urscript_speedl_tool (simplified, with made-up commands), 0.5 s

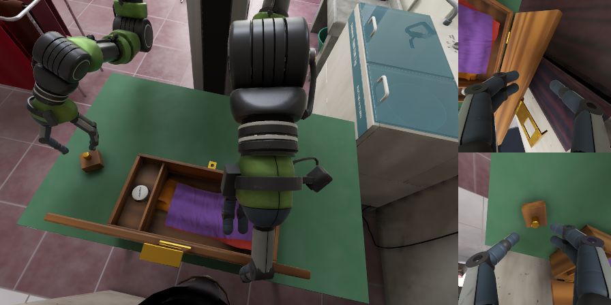R -359 556 302, 7 96 -28, 94 3 33, 50, tips 0 -34 145, 12 33 147, -12 33 147. L 41 327 34, -9 88 -46, 14 -45 -88, 50, tips 0 34 145, 12 -33 147, -12 -33 147. Base. Camera 651, 7 88 47, 100 -8 0

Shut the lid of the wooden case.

right: speedl(in_tool([0.006, 0.002, 0.024, 0.00, 0.00, 0.00]), a=5)
right: rq_move(176)
right: set_thumb([0.000, 0.010, 0.000])
right: set_index([0.000, -0.013, 0.000])
right: set_middle([0.000, -0.011, 0.000])
left: speedl(in_tool([-0.002, -0.015, 0.034, 0.04, 0.01, 0.00]), a=5)
left: rq_move(155)
left: set_thumb([0.000, 0.000, 0.000])
left: set_index([0.000, 0.000, 0.000])
left: set_middle([0.000, 0.000, 0.000])
set_base([0.000, 0.000, 0.000])
